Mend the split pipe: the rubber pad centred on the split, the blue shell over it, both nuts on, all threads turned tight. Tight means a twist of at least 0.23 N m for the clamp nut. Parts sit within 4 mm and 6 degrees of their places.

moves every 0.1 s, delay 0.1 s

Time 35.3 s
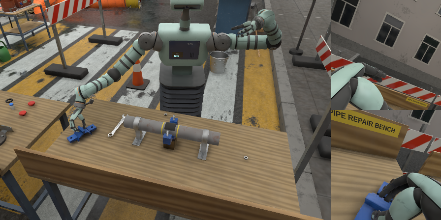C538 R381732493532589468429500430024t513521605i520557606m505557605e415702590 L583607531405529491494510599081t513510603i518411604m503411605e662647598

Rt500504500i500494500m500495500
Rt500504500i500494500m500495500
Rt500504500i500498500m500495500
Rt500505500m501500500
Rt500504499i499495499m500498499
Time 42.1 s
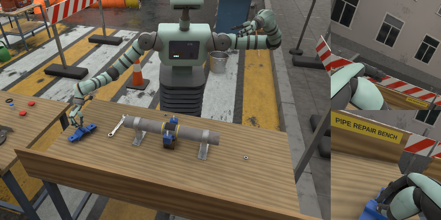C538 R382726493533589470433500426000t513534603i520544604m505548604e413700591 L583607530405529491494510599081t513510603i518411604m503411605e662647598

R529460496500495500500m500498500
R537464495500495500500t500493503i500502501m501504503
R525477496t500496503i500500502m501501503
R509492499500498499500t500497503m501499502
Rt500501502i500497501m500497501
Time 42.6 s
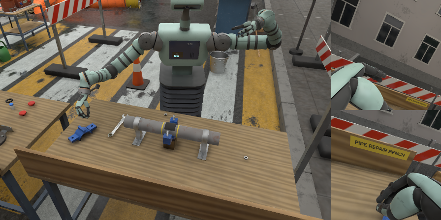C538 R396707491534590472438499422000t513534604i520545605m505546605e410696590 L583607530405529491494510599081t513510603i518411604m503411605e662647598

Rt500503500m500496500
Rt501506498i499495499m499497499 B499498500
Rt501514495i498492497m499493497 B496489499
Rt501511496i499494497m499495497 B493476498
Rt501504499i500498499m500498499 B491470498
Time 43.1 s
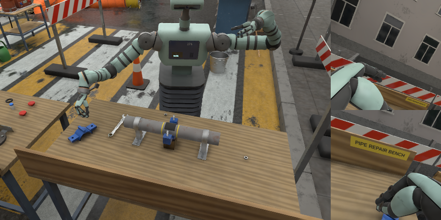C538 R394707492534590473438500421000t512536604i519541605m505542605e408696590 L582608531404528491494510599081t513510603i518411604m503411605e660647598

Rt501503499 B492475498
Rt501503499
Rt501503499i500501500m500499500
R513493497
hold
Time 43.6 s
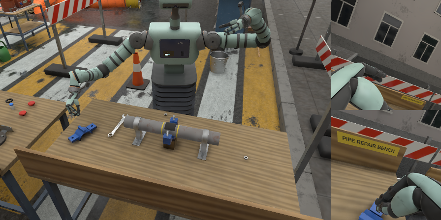C538 R383708496535589472438500422000t512535605i520540605m505542605e398696594 L570607534405529492494510599081t513510603i518411604m503411605e650648601

hold
hold
hold
hold
hold
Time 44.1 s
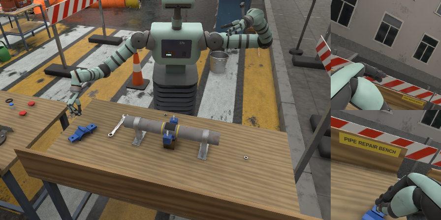C538 R383708496535589472438500422000t512535605i520540605m505542605e399696594 L570607534405529492494510599081t513510603i518411604m503411605e651647601

Rt500503498
hold
Rt500504498
R499500502m500499499
R498507500t500498500i502509502m500504500
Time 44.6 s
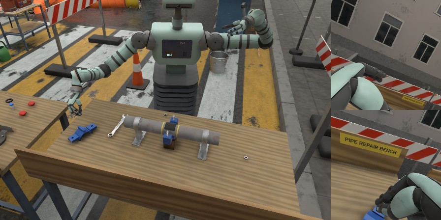C538 R384707496535589472438500422000t512534604i520540605m505542605e399696594 L572607534405529492494510599081t513510603i518411604m503411605e651647601

R498515498500501500500t500489501i502514502m501512501
R498523497500502500500t500484500i501519501m500516500
R498526497500502501500i501516500m500514500
R498523499i500510498
R498516500500501500500t501497500i499505498
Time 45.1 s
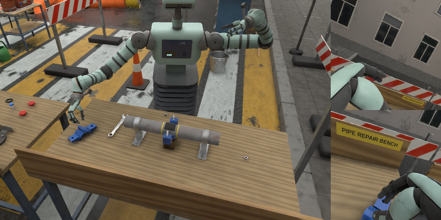C538 R383719494534590472436500423024t512521604i521557606m505558605e401699594 L572607534405529492494510599081t513510603i518411604m503411605e651647601

R499507500
hold
R501498501
hold
R500499501
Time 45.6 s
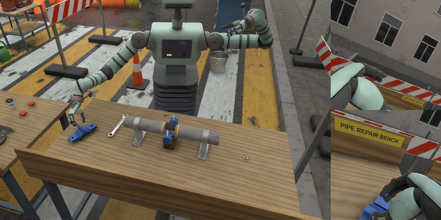C538 R382722494534590471436500423029t512519604i520560605m505560605e402700594 L571607534405529492494510599081t513510603i518411604m503411605e651647601

R499503501
R499507501
R500511501
R500513502
R500512502
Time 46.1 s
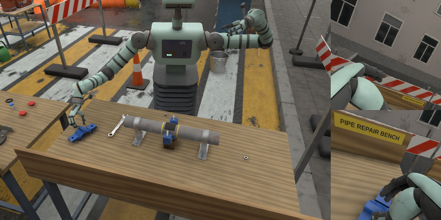C538 R382726494534590471436500423029t512519604i520560605m505560605e403701594 L571607534405529492494510599081t513510603i518411604m503411605e651647601

R500510501
R500508501
R500505501
R500502501
hold
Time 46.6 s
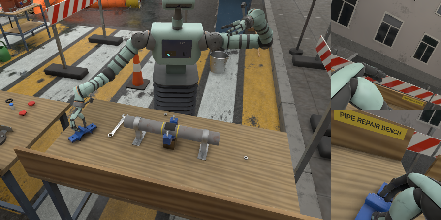C538 R382731494534590471436500423029t512519604i520560605m505560605e405703595 L571607534405529492494510599081t513510603i518411604m503411605e651647601

hold
Rt500503500i500498500m500497500
Rt500505500i500496500m500495500
hold
Rt500504500i500496500m500495500
Rt500503500i500496500m500495500
Rt500503500i500496500m500495500
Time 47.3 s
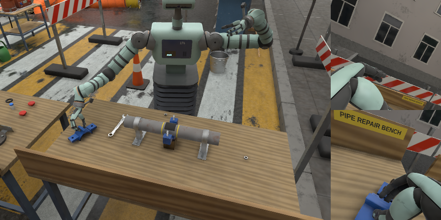C538 R382732494534590471436500423019t513523604i520556605m505555605e405703595 L571607534405529492494510599081t513510603i518411604m503411605e651647601

Rt500503500i500496500m500495500
Rt500503500i500496500m500500499
Rt500504500i500496500m500501499
Ri500501500
Rt500503499i500498499m500497499
Rt501509497i499495498m500493498
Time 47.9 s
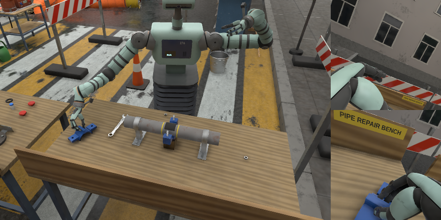C538 R382732494534590471436500423012t513527604i520551606m505553605e405703595 L571607534405529492494510599081t513510603i518411604m503411605e651647601

Rt501515495i498491497m500490497
Rt501515494i498491497
Ri499491497
Rt502515494
Rm499491496
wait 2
R501491501
R501483501
R503472500500499500500
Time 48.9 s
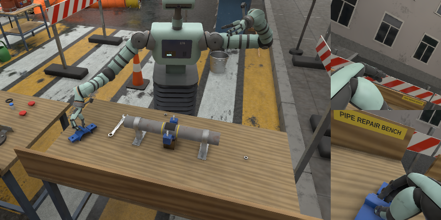C538 R382731494534590472436500423009t513529604i520550605m506550605e405703595 L571607534405529492494510599081t513510603i518411604m503411605e651647601

R508462500499497500500
R518457499499496500500
R528455497500496500500
R538457495500495500500e501493487
R545461494500495500500e503495484
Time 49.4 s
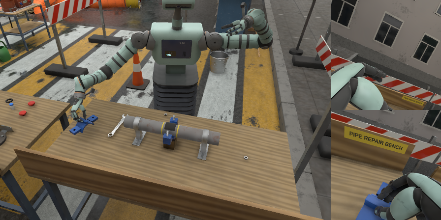C538 R389713493535590473440500420009t512529604i520550605m506550605e401698593 L571607534405529492494510599081t513510603i518411604m503411605e651647601

R550465493500495499500
R552469493500495499500
R553471493500495499500
R555474493500494500500
R555477493500494500500e516496473
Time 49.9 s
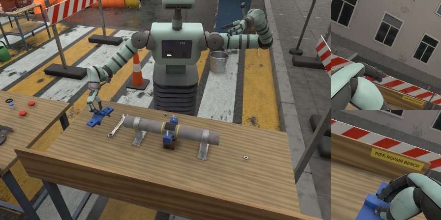C538 R416697489537590477447500415009t512528604i520550605m506550605e403695583 L571607534405529492494510599081t513510603i518411604m503411605e651647601

R556480492500495499500
R557482492500495499500
R557483493499494499500
R556485493499494500500t504516494i498493498
R557487493500495500500
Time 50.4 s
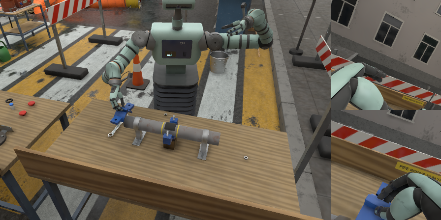C538 R447688484540590480456500410009t512528604i520550605m506550605e413692569 L571607534405529492494510599081t513510603i518411604m503411605e651647601

R557489493500495499500e533495474
R557491493500495499500
R557494493500495499500
R556497493499495500500
R553500493499495500500
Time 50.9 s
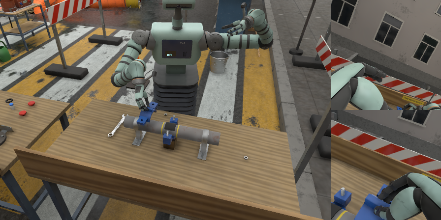C538 R480684479541590485465500407009t513528604i519550605m506550605e431689555 L572607534405529492494510599081t513510603i518411604m503411605e651647601

R548505494500495499500
R538510496500496499500
R527513498499497499500
R515513499
R505511500500499500500
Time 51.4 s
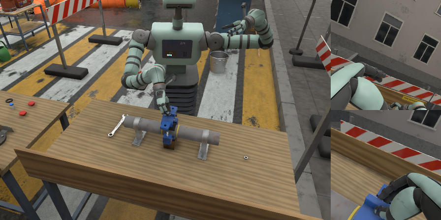C538 R504689476542590488472500404009t514528604i519550605m506550605e446688550 L572607534405528492494510599081t513510603i518411604m503411605e651647601

R500505501
hold
R498497502
hold
Rt502516494
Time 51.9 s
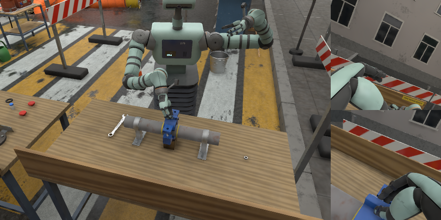C538 R506693475542590488473500404009t514528604i519550605m506550605e447689550 L572607534405529492494510599081t513510603i518411604m503411605e651647601

hold
hold
R497496502
hold
hold
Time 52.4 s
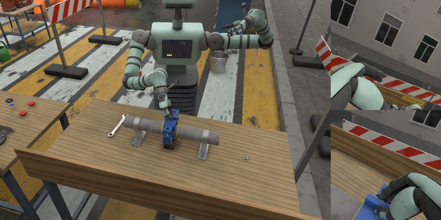C538 R506693475542590488473500404009t513528604i519550605m506550605e446690550 L572607534405528492494510599081t513510603i518411604m503411605e651647601

hold
R499497502499499499500
R498498503497499499500
R498498503495499499500
R498498502495498499500
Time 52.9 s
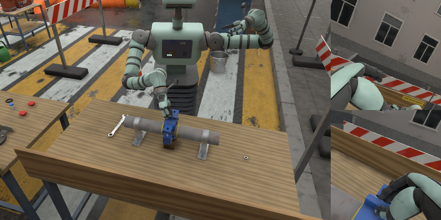C538 R505693476543589487474498403009t513528604i519550605m506550605e445690551 L572607534405528492494510599081t513510603i518411604m503411605e651647601

R498498502496498499500
R498500502
R499502502t501515495
R499502501
R499502501
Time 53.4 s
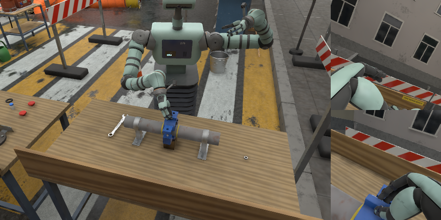C538 R505695476544588483476493403009t513528604i519550605m506550605e444693553 L572607534405529492494510599081t513510603i518411604m503411605e651647601

R498502502
R498502502
R499502502
R499502502
R499502502
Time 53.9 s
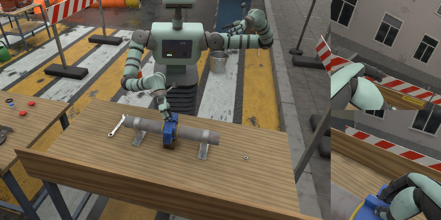C538 R505698476544588483476493403009t513528604i519550605m506550605e443694554 L572607534405528492494510599081t513510603i518411604m503411605e651647601

R499502501
R498502501
R498501502
hold
hold
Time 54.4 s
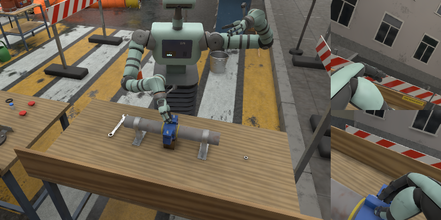C538 R505701476544588483476493403009t513528604i519550605m506550605e443695555 L572607534405528492494510599081t513510603i518411604m503411605e651647601

hold
R499497501501501501500
R500498500502502502500
R500499500
R499499501
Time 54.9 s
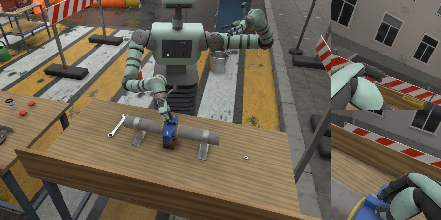C538 R505702475543589484474495403009t512528604i519550605m506550605e444695554 L572607534405528492494510599081t513510603i518411604m503411605e651647601

R498499502
R499499502t502512496i500495498m499494497
Rt501504499i500498499m500498499
Rt500499500i500501500m500501500
Rt500499500i499501500m500501500
R499499501t500498500i499502500m500502500
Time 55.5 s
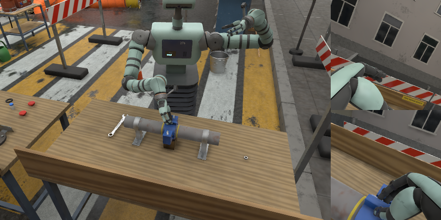C538 R505702475543589484474495403012t513526604i520551605m506551605e444695554 L572607534405529492494510599081t513510603i518411604m503411605e651647601

Rt500498500i500503500m500502500
Rt500496500i500504500m500504500
Rt500497500
Rm500503500
Ri501501500
R499497501
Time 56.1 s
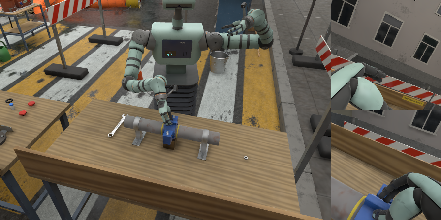C538 R505702475542589484474495403020t512523604i519555605m506555605e444695554 L572607534405528492494510599081t513510603i518411604m503411605e651647601

R499493501
R499487502
R499482502
R499479502
R499481502
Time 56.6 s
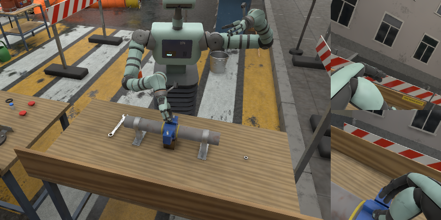C538 R505697476543589484474495403021t513522604i520556605m506556605e445693553 L572607534405528492494510599081t513510603i518411604m503411605e651647601

R499485501
R499491501
hold
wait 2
Rt500499500i500502500
Rt500492501i499510502m499494497
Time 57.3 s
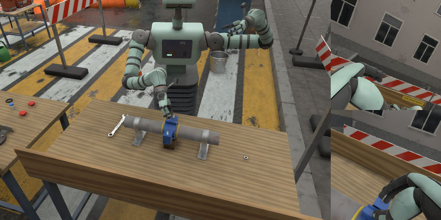C538 R505692476543589484474495403021t513522604i520556605m506556605e445691551 L572607534405528492494510599081t513510603i518411604m503411605e651647601

Rt500481502i497522502m498484481
Rt500472500i496527500m499482468
Rt500474498i494523497m501487466
Rm501495478
Rm500500488
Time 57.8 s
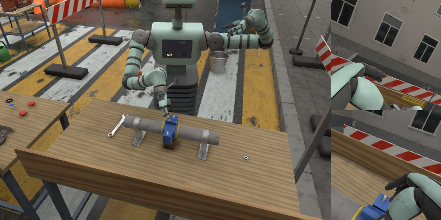C538 R505692476542589484474495403054t512495605i515586605m505536571e445691551 L572607534405528492494510599081t513510603i518411604m503411605e651647601

Ri498502499m500500494
Ri499502499
hold
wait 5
R499498502500499500500t501502500i500499500
R499494502500496501500t501509500i500494499
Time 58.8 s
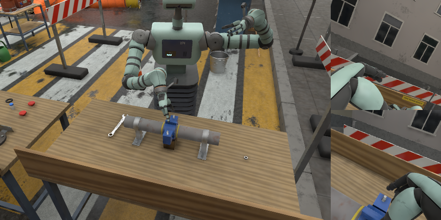C538 R505692476542589484474495403059t512490603i513586605m505536563e445691551 L572607534405528492494510599081t513510603i518411604m503411605e651647601

R499489503500493501500t500512496i500489491
R498485507500488502500t500515489i500490490
R497484513500484503500t500513488i500491487
R497489522501479504500t500511490i500491492
R497495530501475505500t501511495i501490496
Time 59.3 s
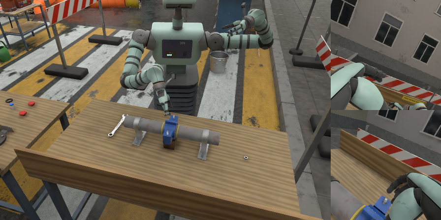C538 R505687479541591491492494400034t513507595i513572596m505536563e442688550 L572607534405528492494510599081t513510603i518411604m503411605e651647601

R497503534500473505500t501509498i501490499
R496509535499472505500t501505500i501495500
R496512535499471506500t500502500i501496500
R497514534499470506500
R498517534499470505500i500499500
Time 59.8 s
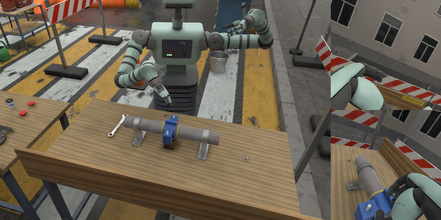C538 R503690497531595509542495409018t514518591i514560592m505536563e433690555 L572607534405528492494510599081t513510603i518411604m503411605e651647601

R498519533498471504500t500501500
R498520532497471504500t500501499i500497499m500500499e495513511
R497521532496471504500t500501500i499500500m500501500e498513511
R498522531496471504500t500501500e498512511
R498523530496471504500i500501500e499511511
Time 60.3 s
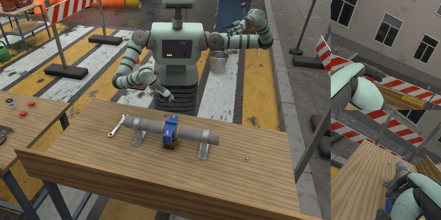C538 R502701515514598516584497445015t514519590i514557591m505536562e429696561 L572607534405528492494510599081t513510603i518411604m503411605e651647601

R498524530495471503500e500512511
R498525529495471502500e500513512
R497527527495471501500e502513512
R497528525495471501500e503512511
R498528522495472500500e504512511
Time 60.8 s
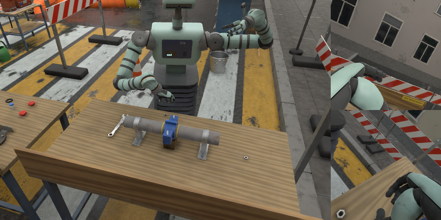C538 R501714529502599511600498492015t514520591i514559591m505537562e428703568 L572607534405528492494510599081t513510603i518411604m503411605e651647601

R498527519495474499500e506511510
R498524514496478500500e506509508
R498520510496483500500
R499515506498488499500
R499510503499492500500
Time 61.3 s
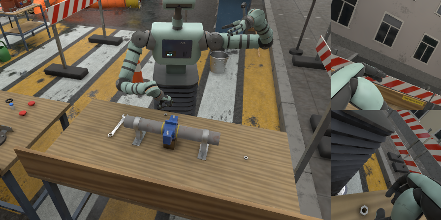C538 R500730538500600501591500542015t514520591i514558591m505537563e431709573 L572607534405528492494510599081t513510603i518411604m503411605e651647601

R499505501499496500500
hold
hold
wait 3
R499499500
hold
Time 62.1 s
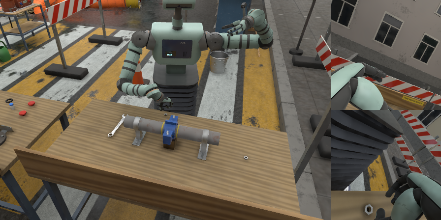C538 R500733539500600500587500549015t514520591i514558591m505537563e432710574 L572607534405528492494510599081t513510603i518411604m503411605e651647601

hold
hold
R499503501
R499509502
R499515502
